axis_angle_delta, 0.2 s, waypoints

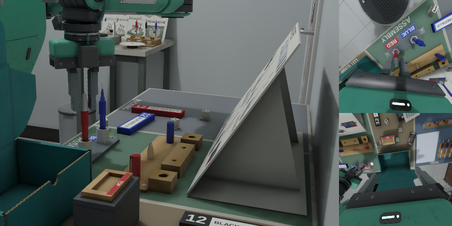R 442 -409 1140, 0 0 -100, 0 -100 0, 110. L 394 -153 935, 0 1 -100, 74 67 0, 22. Camera 737 -879 1156, -22 93 -28, 97 25 4

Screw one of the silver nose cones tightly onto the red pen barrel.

right position: 0.0 0.0 0.0; rotation: -0.77 -0.64 0.03 0.1
left position: 0.0 0.0 0.0; rotation: 0.00 0.00 1.00 30.3
